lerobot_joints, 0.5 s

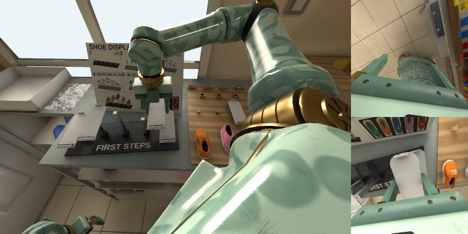R joints 124 61 -112 127 -114 101 79, 406 -264 962, 1 -2 -100, -73 -68 1, 57. L joints 7 -3 -11 106 42 -129 56, 377 167 660, 0 0 -100, 0 -100 0, 110. Torso joints 267. Base. Head -50 49. Camera 146 -59 1298, 42 -50 -76, -76 -65 0
{"right_j1.pos": 123.7, "right_j2.pos": 61.4, "right_j3.pos": -111.5, "right_j4.pos": 127.3, "right_j5.pos": -113.9, "right_j6.pos": 100.6, "right_j7.pos": 79.1, "right_grip.pos": 52, "left_j1.pos": 6.8, "left_j2.pos": -3.3, "left_j3.pos": -11.1, "left_j4.pos": 106.0, "left_j5.pos": 42.3, "left_j6.pos": -129.2, "left_j7.pos": 56.4, "left_grip.pos": 100, "t1.pos": 266.8, "forward.pos": 0.0, "left.pos": 0.0, "turn_left.pos": 0.0, "pan.pos": -49.6, "tilt.pos": 49.1}

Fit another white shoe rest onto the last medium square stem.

{"right_j1.pos": 119.9, "right_j2.pos": 51.0, "right_j3.pos": -109.2, "right_j4.pos": 118.9, "right_j5.pos": -111.8, "right_j6.pos": 96.9, "right_j7.pos": 82.1, "right_grip.pos": 43, "left_j1.pos": 6.8, "left_j2.pos": -3.4, "left_j3.pos": -11.0, "left_j4.pos": 106.1, "left_j5.pos": 42.4, "left_j6.pos": -129.3, "left_j7.pos": 56.4, "left_grip.pos": 100, "t1.pos": 266.6, "forward.pos": 0.0, "left.pos": 0.0, "turn_left.pos": 0.0, "pan.pos": -49.6, "tilt.pos": 49.1}
